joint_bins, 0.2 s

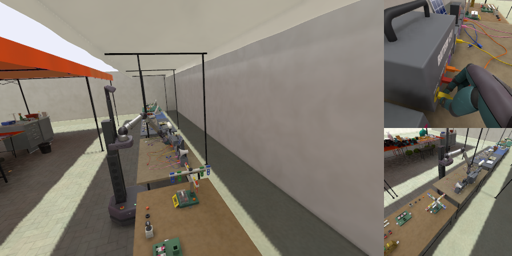R joints -37 68 -10 76 127 -52 -1, 634 146 54, 55 -5 -83, -9 -100 1, 1, tips 16 35 124, 16 56 126, 6 45 63, -10 43 56, -22 42 51. Torso joints 752. Base. Camera 327 -2023 882, 28 92 -27, 95 -30 -5

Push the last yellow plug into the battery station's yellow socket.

128 129 126 125 131 128 124 0 128 130 127 128 126 128 128 128 128 128 128 128 128 128 128 128 128 128 128
